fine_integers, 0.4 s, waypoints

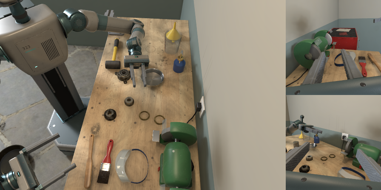R 695 -165 305, 6 100 -7, 99 -6 -10, 128. L 600 279 252, 84 -53 -14, -52 -85 11, 42. Camera 1084 -105 1034, -44 37 -82, 64 77 0
69484,-16505,30473,-13490,-11572,-11440,12800,60001,27866,25153,20326,-4663,17119,4210

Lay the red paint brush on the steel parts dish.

69497,-16586,30478,-13469,-11571,-11456,12800,63689,15615,20617,22879,-7065,14118,4210
